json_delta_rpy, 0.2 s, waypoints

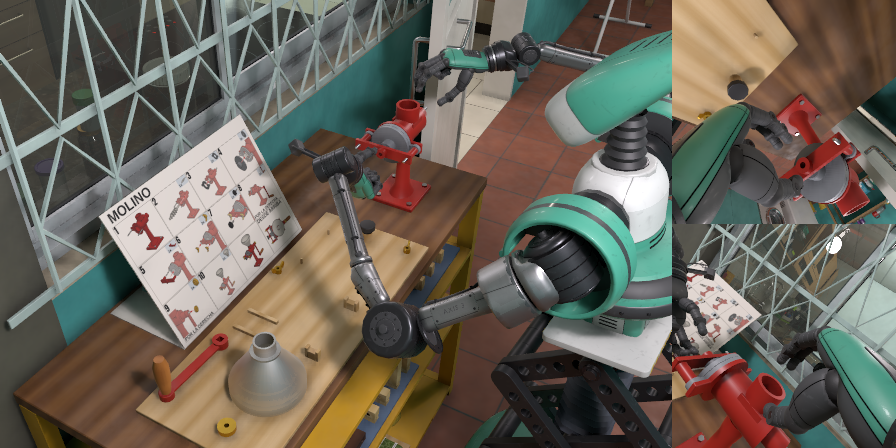R 516 -177 284, 46 39 -80, 61 52 60, 50, tips 15 15 124, 24 79 125, 6 80 125, -10 40 66, -21 39 59. L 542 16 190, 9 -100 -4, -10 -5 99, 40, tips 15 -19 124, 23 -74 126, 6 -75 125, -10 -40 66, -21 -39 59. Base. Camera -166 1081 1024, 47 -63 -62, -80 -60 0

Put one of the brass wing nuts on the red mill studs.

{"right": {"position": {"x": -0.1, "y": -0.4, "z": -0.1}, "thumb": {"thumb_x": 0.1, "thumb_y": -0.3, "thumb_z": 0.0}, "index": {"index_x": 0.0, "index_y": 0.2, "index_z": 0.0}, "middle": {"middle_x": 0.0, "middle_y": 0.2, "middle_z": 0.0}, "ring": {"ring_x": 0.0, "ring_y": 0.1, "ring_z": 0.2}, "little": {"little_x": 0.2, "little_y": 0.0, "little_z": -0.2}}, "left": {"position": {"x": -2.4, "y": 29.3, "z": -1.9}, "rotation": {"roll": 2.6, "pitch": -6.9, "yaw": -6.7}, "thumb": {"thumb_x": 0.2, "thumb_y": -0.1, "thumb_z": 0.0}, "index": {"index_x": 0.0, "index_y": 0.0, "index_z": 0.2}, "middle": {"middle_x": 0.0, "middle_y": -0.2, "middle_z": 0.1}, "ring": {"ring_x": 0.0, "ring_y": -0.1, "ring_z": 0.3}, "little": {"little_x": 0.3, "little_y": 0.0, "little_z": 0.0}}, "base": {"forward": 0.0, "left": -0.1, "turn_left": 0.0}}
